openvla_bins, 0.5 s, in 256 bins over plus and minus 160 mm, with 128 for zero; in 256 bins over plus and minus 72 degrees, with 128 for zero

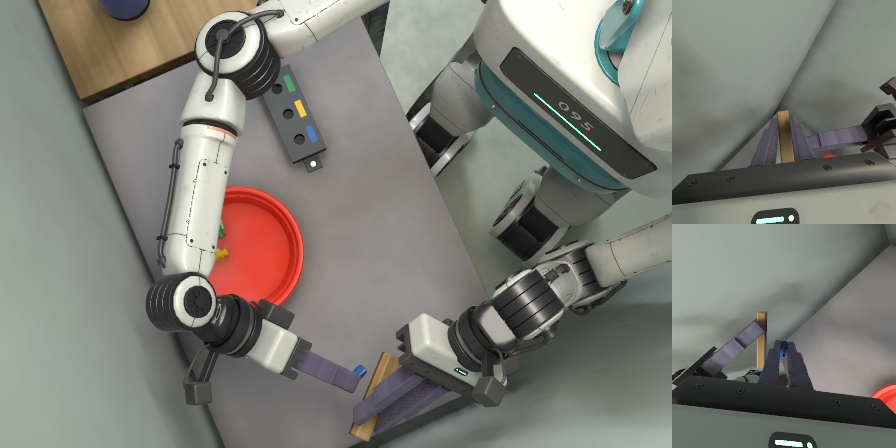R 9 197 1078, 70 43 58, -57 -16 80, 13. L 45 239 1043, -63 59 51, -78 -45 -44, 21. Base. Camera 1268, 0 -8 -100

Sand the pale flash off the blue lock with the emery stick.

132 127 123 128 128 128 0 128 128 128 128 128 128 0 128 128 128
